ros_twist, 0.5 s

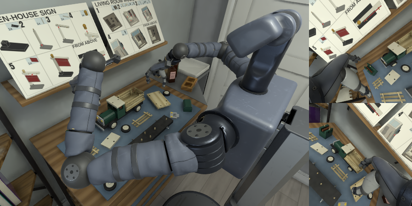R 503 -103 284, -1 -1 -100, 96 29 -1, 71, tips 15 5 125, 24 90 126, 6 92 125, -10 40 66, -21 39 59. L 555 256 357, 0 0 -100, -100 0 0, 96, tips 15 12 123, 24 -105 124, 6 -106 125, -10 -40 66, -21 -39 60. Base. Camera -21 541 820, 49 -60 -63, -75 -66 5

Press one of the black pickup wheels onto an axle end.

right_twist: {linear: {x: 0.043, y: 0.129, z: -0.142}, angular: {x: 0.00, y: 0.00, z: 0.54}}
right_gripper: {position: 0.075}
right_thumb: {thumb_x: 0.000, thumb_y: -0.018, thumb_z: -0.001}
right_index: {index_x: 0.000, index_y: 0.011, index_z: 0.001}
right_middle: {middle_x: 0.000, middle_y: 0.007, middle_z: 0.000}
right_ring: {ring_x: 0.000, ring_y: 0.000, ring_z: 0.000}
right_little: {little_x: 0.000, little_y: 0.000, little_z: 0.003}
left_twist: {linear: {x: 0.000, y: 0.000, z: 0.000}, angular: {x: 0.00, y: 0.00, z: 0.00}}
left_gripper: {position: 0.096}
left_thumb: {thumb_x: 0.000, thumb_y: 0.000, thumb_z: 0.000}
left_index: {index_x: 0.000, index_y: 0.000, index_z: 0.000}
left_middle: {middle_x: 0.000, middle_y: 0.000, middle_z: 0.000}
left_ring: {ring_x: 0.000, ring_y: 0.000, ring_z: 0.000}
left_little: {little_x: 0.000, little_y: 0.000, little_z: 0.000}
cmd_vel: {linear: {x: 0.000, y: 0.000}, angular: {z: 0.000}}
